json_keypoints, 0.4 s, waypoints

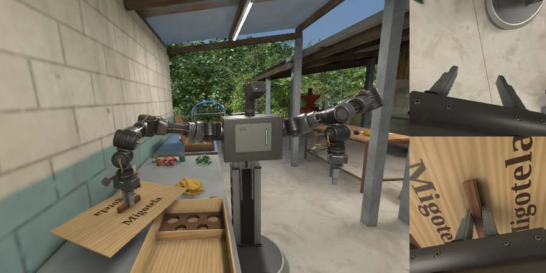R 472 -635 171, 0 0 -100, -43 -90 0, 18. L 422 293 213, 1 -1 -100, -90 45 -1, 75. Base. Camera 1253 -289 602, -98 0 -19, 1 100 -5
{"right": {"points": [472.4, -635.1, 291.0, 480.4, -617.5, 171.1, 464.2, -651.6, 170.9]}, "left": {"points": [421.7, 294.4, 332.7, 379.9, 314.4, 212.2, 465.0, 272.1, 213.2]}, "base": [0.0, 0.0, 0.000]}

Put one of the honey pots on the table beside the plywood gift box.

{"right": {"points": [491.5, -721.0, 270.1, 491.5, -710.8, 150.1, 490.3, -730.8, 150.0]}, "left": {"points": [420.9, 295.2, 332.8, 379.1, 315.1, 212.3, 464.2, 272.8, 213.3]}}
